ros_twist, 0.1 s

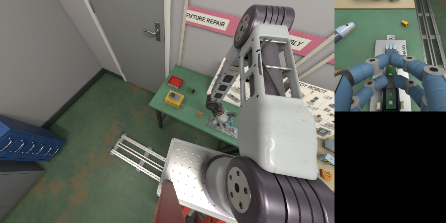R 476 -128 829, -12 -71 -70, -99 16 1, 0, tips 18 -8 145, 18 6 144, -18 12 146, -18 -12 146. Base. Camera 102 208 1573, 42 13 -90, 29 -96 0

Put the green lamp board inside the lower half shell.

twist: {linear: {x: -0.004, y: -0.004, z: -0.005}, angular: {x: -0.04, y: 0.00, z: -0.03}}
gripper: {position: 0.000}
thumb: {thumb_x: 0.000, thumb_y: 0.000, thumb_z: 0.000}
index: {index_x: 0.000, index_y: 0.000, index_z: 0.000}
middle: {middle_x: 0.000, middle_y: 0.000, middle_z: 0.000}
ring: {ring_x: 0.000, ring_y: 0.000, ring_z: 0.000}
cmd_vel: {linear: {x: 0.000, y: 0.000}, angular: {z: 0.00}}
